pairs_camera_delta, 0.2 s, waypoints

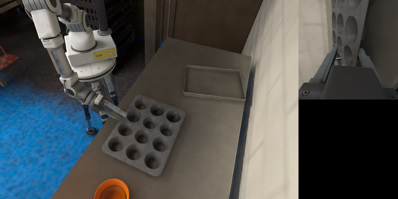R -122 79 886, 84 52 16, -43 44 79, 51. Camera 1655, 0 -67 -74

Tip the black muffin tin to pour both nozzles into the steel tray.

position x=-2 y=+9 z=+12 rotation rx=+0.1 ry=+0.0 rz=+0.0 grip=-1
